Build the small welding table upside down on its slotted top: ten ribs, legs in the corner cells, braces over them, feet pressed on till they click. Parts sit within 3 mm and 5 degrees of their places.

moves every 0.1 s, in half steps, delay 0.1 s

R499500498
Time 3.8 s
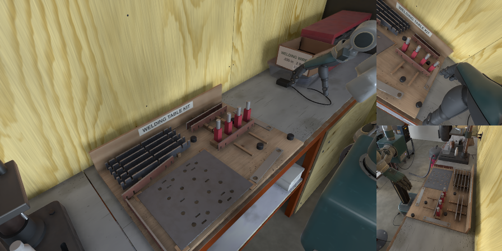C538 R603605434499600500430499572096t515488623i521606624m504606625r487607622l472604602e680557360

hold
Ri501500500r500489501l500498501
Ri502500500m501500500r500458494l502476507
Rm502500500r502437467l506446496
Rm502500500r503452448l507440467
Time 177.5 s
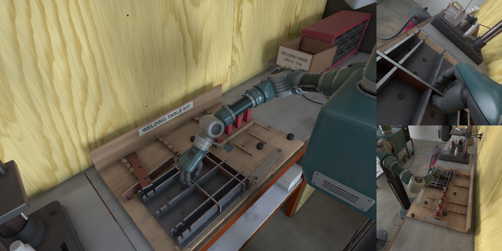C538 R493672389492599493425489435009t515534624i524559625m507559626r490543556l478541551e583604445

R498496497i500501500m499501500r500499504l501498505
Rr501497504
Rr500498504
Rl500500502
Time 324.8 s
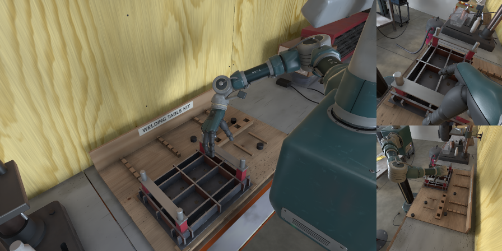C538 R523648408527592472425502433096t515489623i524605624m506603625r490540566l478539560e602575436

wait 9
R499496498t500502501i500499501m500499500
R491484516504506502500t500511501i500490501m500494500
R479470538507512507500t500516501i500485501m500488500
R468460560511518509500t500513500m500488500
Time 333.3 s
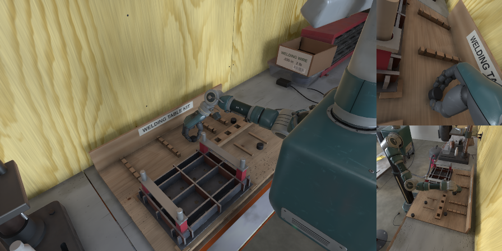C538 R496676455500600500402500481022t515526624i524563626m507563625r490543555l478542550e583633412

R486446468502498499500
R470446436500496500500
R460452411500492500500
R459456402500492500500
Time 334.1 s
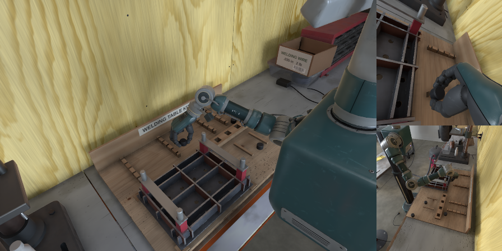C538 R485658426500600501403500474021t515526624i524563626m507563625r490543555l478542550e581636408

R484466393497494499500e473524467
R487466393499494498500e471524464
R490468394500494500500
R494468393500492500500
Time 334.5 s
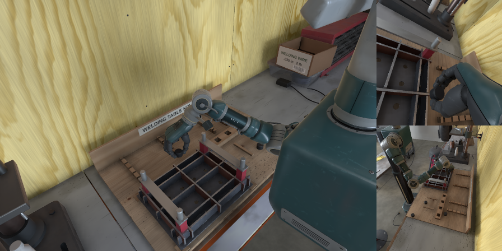C538 R482650401500600501405500469021t515526624i524563626m507563625r490543555l478542550e575641400

R496470392500492500500
R499470393500494500500
R500470392499494498500e472504483
R503470392499492498500e467506476
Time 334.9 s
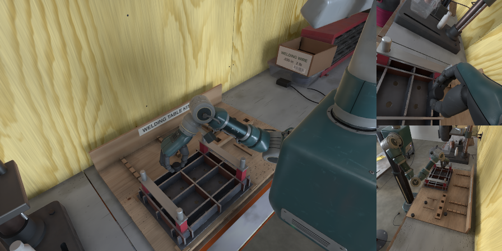C538 R482644381500600501406500465021t515526624i524563626m507563625r490543555l478542550e571643396

R504472394500492500500e459520441
R506474393500494500500e453530411
R507474392500494500500e455526400
R508476396500494500500e460518404
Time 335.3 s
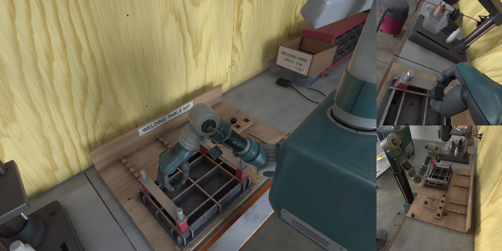C538 R483639358500600501408500460021t515526624i524563626m507563625r490543555l478542550e562646384

R508490418500494500500e477512426
R506508443e497510456
R503512469499498498500
hold
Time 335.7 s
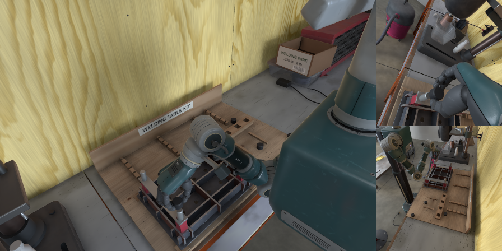C538 R485638342500600500410500457021t515526624i524563626m507563625r490543555l478542550e558650368

hold
hold
hold
R504514499497500502500t502521494i499489497m499490497l500500501
R507526503492500503500t504532488i498483494m499485493r500500501e534510511
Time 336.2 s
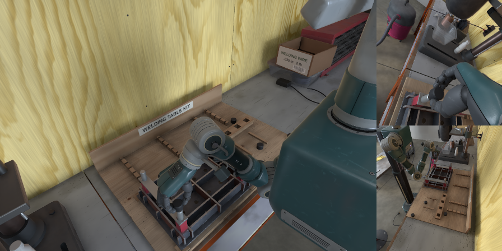C538 R485638342500600500410500457021t515526624i524563626m507563625r490543555l478542550e559650368

R507524503t504534486i497482493m499484492e530508516
R503518501t504535486i496481493m499483492e517504511
R501518497r500500499e513502506
R499520496e516502506
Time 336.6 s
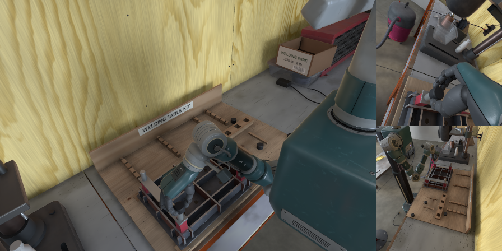C538 R485643343499600496410498457020t516527624i524562626m506562625r490543556l478542551e564652370

R501524497
R502522499
R501520497
R501526497
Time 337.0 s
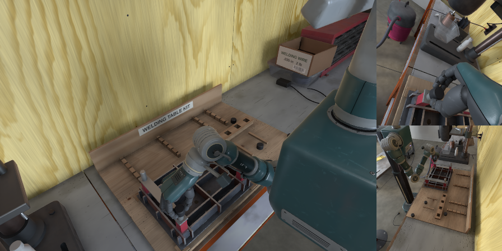C538 R485646343499600496410497457020t516527624i524562626m505562625r490543556l478542551e566652370

hold
hold
R502522499
hold
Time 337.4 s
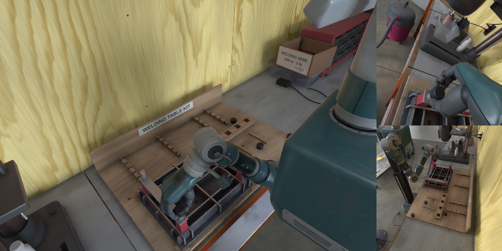C538 R485647343498600496410496457019t516527624i524562626m505562624r490543556l478542551e567652370

R502520499t502527490i497486495m500488495
R502516499t501510498i499495499m500496499
R502510499502500499500t500499500i500501500m500501500
R502504499500500500500t500499500i500501500
R503500498t500499500i500502500m500501500
R502498496501500502500t500498500i500502500m500502500
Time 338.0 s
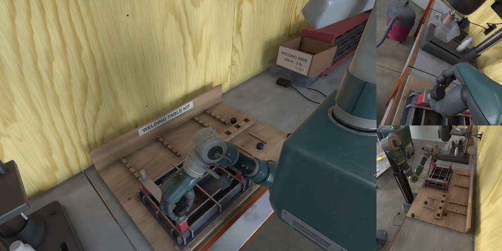C538 R485648343498600496410497457024t515525624i524564626m505564625r490543556l478542551e568653370

R501498497t500495500i500507500m500506500r500499501l500499501
Rt500493500i499510499m501511500r500499502l501499504
Rt500496500i499507500m501508501r500498506l500499503
Rt500499500r500499504l501498503
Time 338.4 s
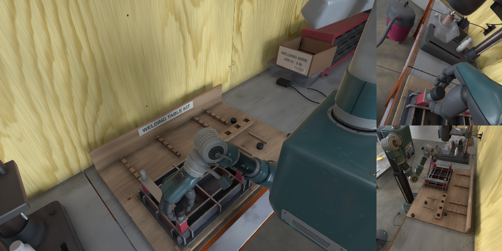C538 R485647343497600497410496457038t515519624i524572625m506572625r490542558l478540554e568653370

R501500497i500501500r500498504l501499504
Rr500498503l501499504
Rr500499503l500500503
hold
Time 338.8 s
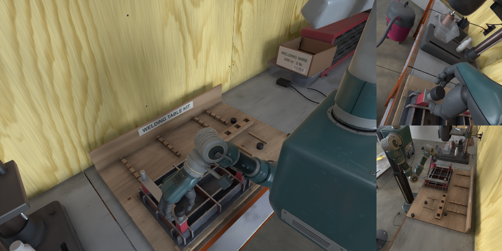C538 R485647343497600497410496457040t515519624i524574626m506574626r490539563l479539558e568653370

Rr500501501
Rr500501501
Rr500501501
R501498497r500500501
R501492497e499492503
R501478497e499478503
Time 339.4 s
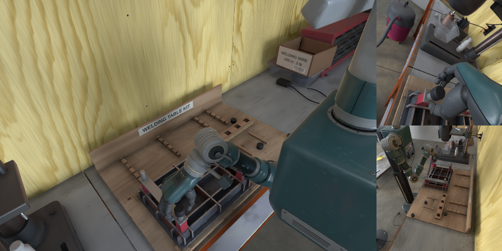C538 R485646343497600497410496457040t515519624i524574625m506574626r490540566l478539559e568652370

R501464497e498464501
R501452497e494458499
R501448497e493456500
R501452497e496456501
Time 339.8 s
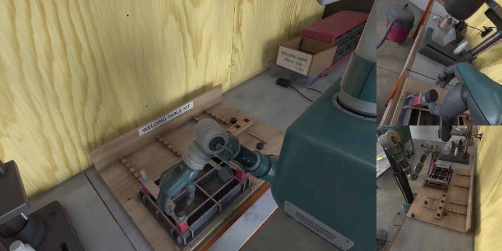C538 R485638343497600497410496457040t515519624i524574625m506574626r490540566l478539559e567646371

R499458498e500458500
R499460498e500458500
R501462497e502458499
R501460497e502458499
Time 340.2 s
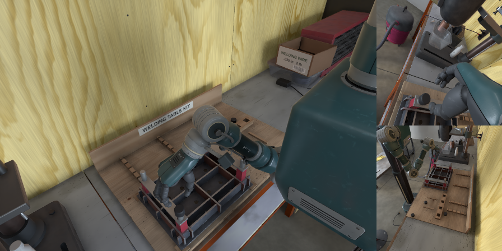C538 R485629343497600497410496457040t515519624i524574625m506574626r490540566l478539559e566637371

R501460497e500458500
R501462497e501460502
R501472497e508462502
R501486497e509478499
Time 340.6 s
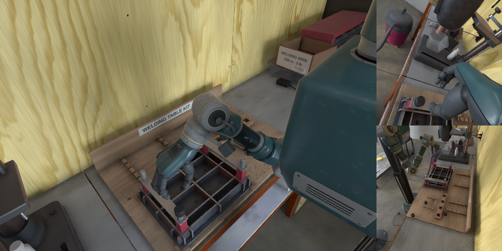C538 R485620343497600497410496457040t515519624i524574625m506574626r490540566l478539559e567628371

hold
hold
hold
hold
hold
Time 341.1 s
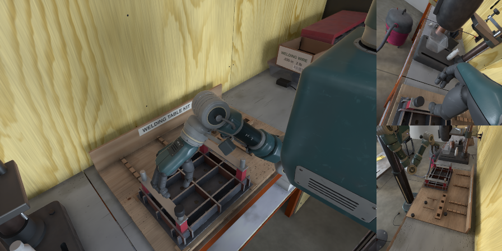C538 R485620343497600497410496457040t515519624i524574625m506574626r490540566l478539559e568625370

hold
R499500496498496501500
R500500493496492505500
R500500493494490506500e512500511
R502498492492488510500
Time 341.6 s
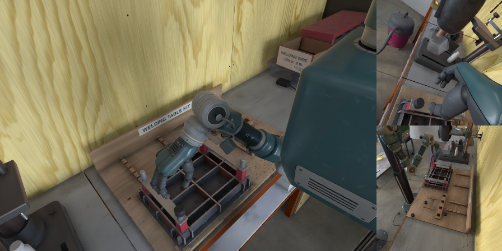C538 R485620342495600495412493454040t515519624i524574625m506574626r490540566l478539559e568625371

R502494489490486514500e520502516
R503492486488484515500e522502519
R503490486485482517500e526500521
R503486486483480521500e530498521
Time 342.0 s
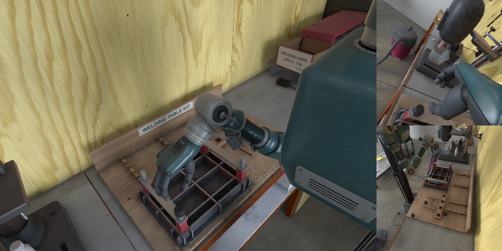C538 R485618340487598486419481445040t515519624i524574625m506574626r490540566l478539559e572625374

R504480488481480525500e534498523
R506474491479482526500e539498527
R507468496477486530500e542496527
R507460503473490532500e546494529
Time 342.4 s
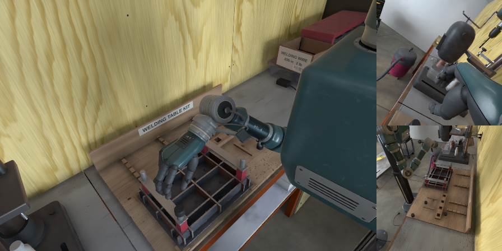C538 R486612338470589466434455439040t515519624i524574625m506574626r490540566l478539559e582625381

R507452510470494534500e547492531
R506446520468500535500e550490532
R505440533467506534500e552486531
R505436547467512534500e554482531
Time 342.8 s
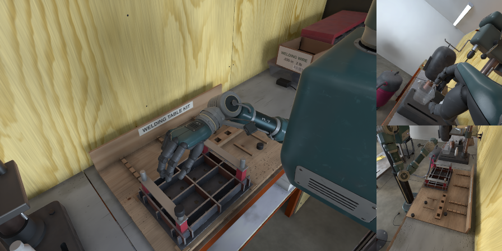C538 R486600342450569448450428453040t515519624i524574625m506574626r490540566l478539559e592622387

R503434563468520531500e554480531
R502438578468528528500e557478532
R500442594468536524500e557474532
R498450609469542518500e556470530
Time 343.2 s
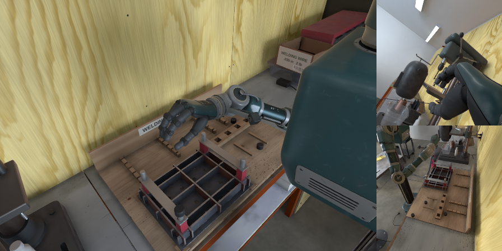C538 R486585359427543447461410481040t515519624i524574625m506574626r490540566l478539559e604617395

R501460621472546512500e555468528
R504472632474550505500e555466526
R508486639474554498500e554462524
R514504640478556488500
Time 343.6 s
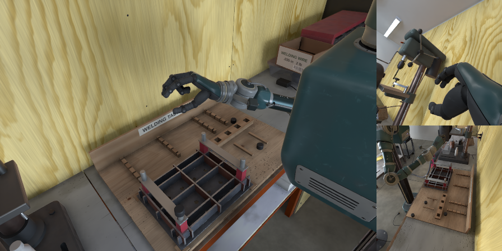C538 R486578388410531469464408513040t515519624i524574625m506574626r490540566l478539559e615609402

R521520637481554482500e550460522
R531532633483552475500e548460518
R539546623483550468500e545456518
R547554610486548461500e543452517
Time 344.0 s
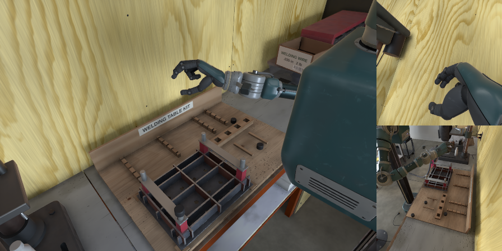C538 R492585419411545499458418540040t515519624i524574625m506574626r490540566l478539559e625600406

R557560597486542457500e540452517
R563564581485536452500e537452516
R569564564487530451500e534452516
R572560551487526451500e530452513
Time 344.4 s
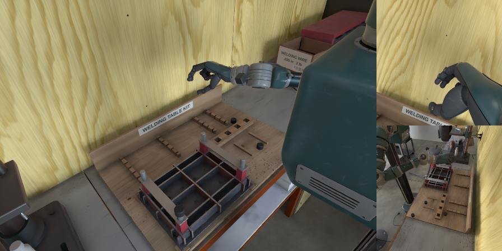C538 R504598437430570514449437558040t515519624i524574625m506574626r490540566l478539559e631592409

R575556537487520451500e527454511
R573550523485516452500e525454512
R571546513485512455500e521458510
R568536505487508458500e520460508
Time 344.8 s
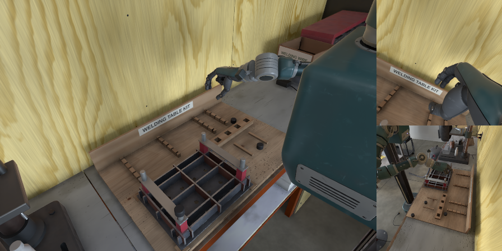C538 R521611445460591514441463572040t515519624i524574625m506574626r490540566l478539559e637583412

R564530498487504463500e516464506
R558522493488502467500e513468506
R549516491490502471500e511472505
R541512490491500475500e508474504
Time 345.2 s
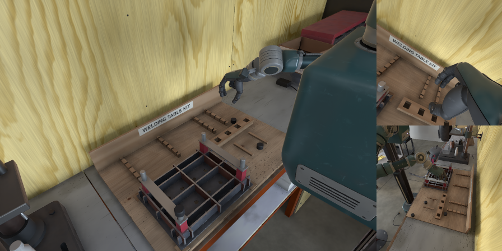C538 R535618445485599506436486576040t515519624i524574625m506574626r490540566l478539559e641576413

R532508491491500479500e508478504
R526506492494500484500e507484503
R517504493496500491500
hold
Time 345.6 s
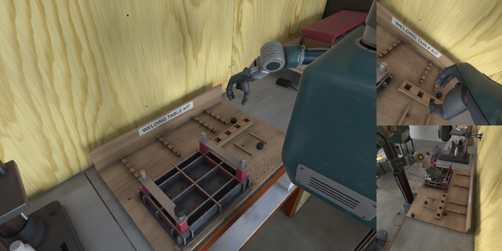C538 R543620444499600500435500576040t515519624i524574625m506574626r490540566l478539559e642572414

hold
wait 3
R499506496e502504499
R499520496e502518499
R501536497e502532499
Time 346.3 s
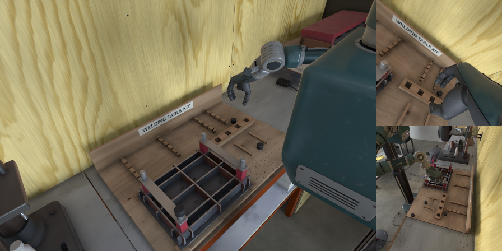C538 R543621444500600500435500576040t515519624i524574625m506574626r490540566l478539559e642572414

R499548498e502540499
R499550498e502542499
R498546497e502540499
R499540496e502538499
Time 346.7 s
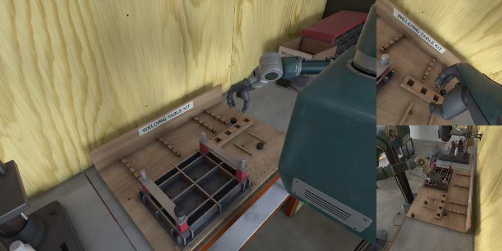C538 R543632444500600500435500576040t515519624i524574625m506574626r490540566l478539559e642583414

R499536496e503536501
R501540497e503538501
R501542497e503540501
R501544497e502540499
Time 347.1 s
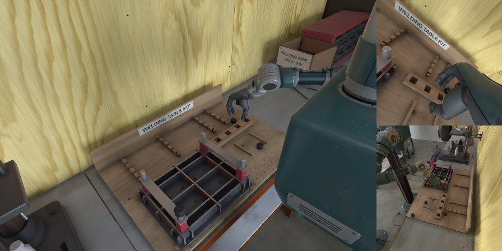C538 R543641444500600500435500576040t515519624i524574625m506574626r490540566l478539559e642593414

R498536497e503536501
R498524497e502528503
Re504510502
hold
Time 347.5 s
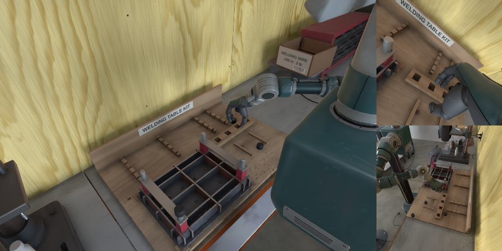C538 R543647444500600500435500576040t515519624i524574625m506574626r490540566l478539559e642599414

hold
hold
hold
R502506511500508500500t500497500i500503500m500503500
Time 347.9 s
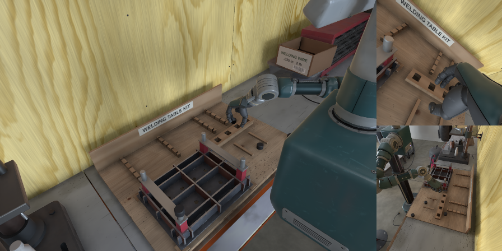C538 R543647444500600500435500576040t515519624i524574625m506574626r490540566l478539559e642599414

R504510524500516500500t500492500i500508500m500508500
R504514536500524500500
R505518544502530499500
R506520549502534499500
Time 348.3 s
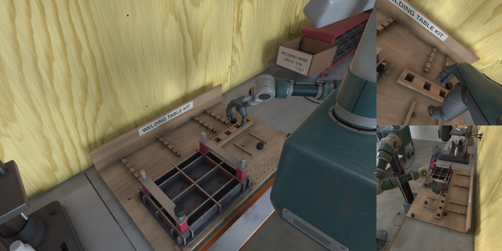C538 R544650450500600499446500584054t515512624i524582625m506582626r490540566l478539559e640602414

R507520550500534500500
R509522549500534500500
R507522550502536499500
R507520550502536499500
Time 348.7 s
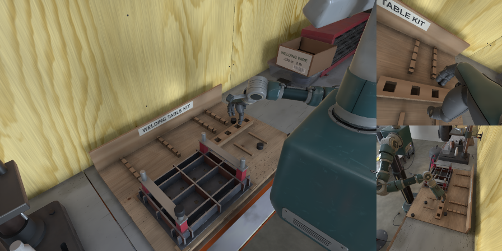C538 R546655461500600499469501595056t515511624i524582625m506582626r490540566l478539559e634610414

R508520552503536501500
R508520552503536501500
R507520550502536499500
R507520550502534499500
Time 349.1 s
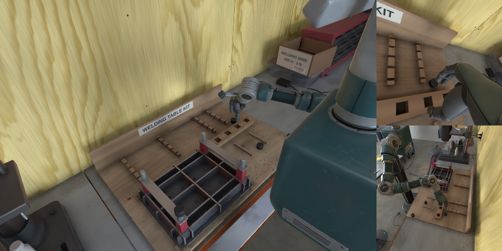C538 R547660475500600500499500600056t515511624i524582625m506582626r490540566l478539559e624619415

R507522550502534499500
R508524548502534499500
R506526542500534500500
R506526527500526500500
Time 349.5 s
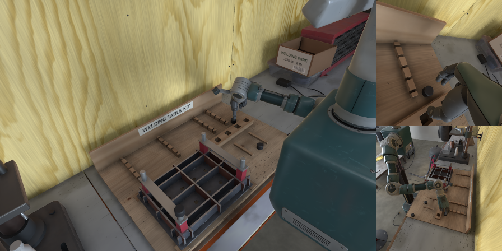C538 R549666486500600500525500597056t515511624i524582625m506582626r490540566l478539559e613624416

R503522512502518499500
R501512502
hold
hold
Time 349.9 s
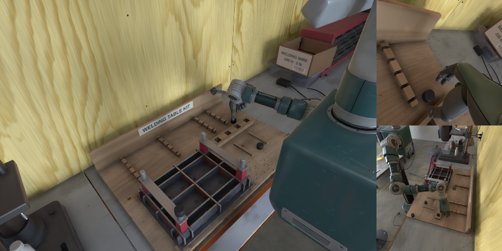C538 R549669488500600500532500595056t515511624i524582625m506582626r490540566l478539559e610625416

R499498496
hold
R501506497501502502500t500506500i500495500m500495500
R500518500
R500526500t500506500i500495500m500495500
R499526498t500504500i500495500m500494500
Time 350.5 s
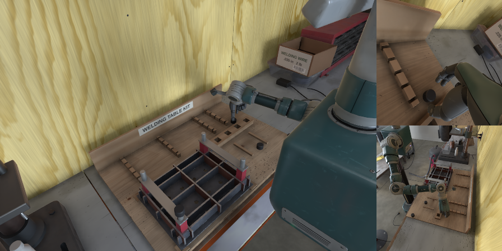C538 R549671488500600500533500594048t515516624i524578625m506579626r490540566l478539559e610626415

R499524496t500504500i500495500m500494500
R501522497t500504500i500495500m500494500
R501516497t500504500i500495500m500494500
Rt500504500i500495500m500494500
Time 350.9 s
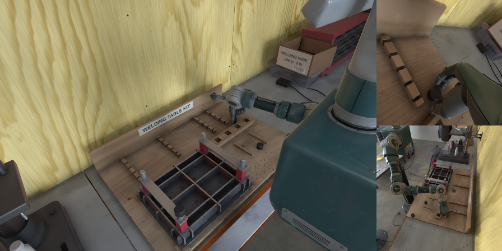C538 R549676488500600500533500594036t515520624i524572625m506572626r490540566l478539559e609628414

R499500498t500504500i500495500m500494500
Rt500504500i500495500m500494500
Rt500505500i500495500m500494500
Rt499500500i500494500m500499499
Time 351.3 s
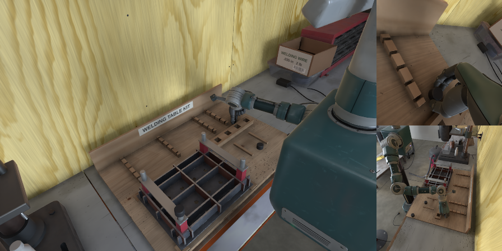C538 R549678488500600500533500594025t516525625i524566626m506564626r490540566l478539559e609628414

Rt500502500i500499500m500498499
Rt500510498i499497499m500495498r500501499
Rt501517496i499495498m500492497r500500497l501500497
Rt501515496m500493497e506488508
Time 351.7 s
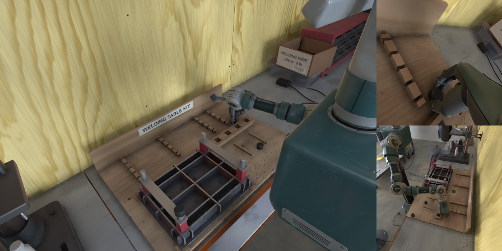C538 R549677488500600500533500594023t515525625i524564626m506563626r490540565l478539559e609628414

Rr500500497e511476517
Rt501513497i499494498r500500497l501501498e512470521
Rt501512497l501501498e512468521
Rr500500497l500500498
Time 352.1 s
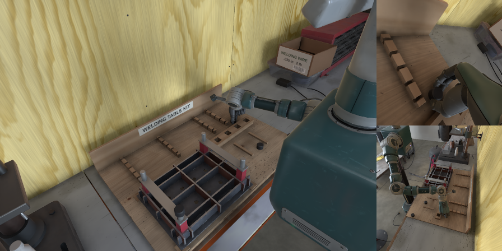C538 R549678488500600501533500594022t515526624i524564625m506563626r491540562l479539556e611624417

Rl500500498
Rt501513497r499501497l500500498
hold
Rl500501498
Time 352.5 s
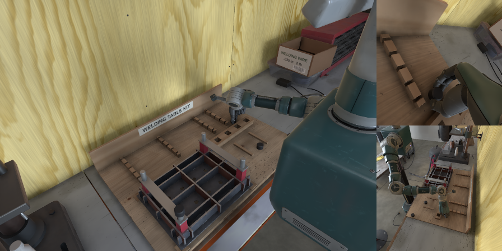C538 R549677488500600500533500594022t516526624i524563625m506563625r490540558l479540553e611621418

hold
R499488496r500501499l500501499e503492505
R496466493502496499500e508484509
R478452486502490499500
R450452468500480500500m500493498r500502499l500501500
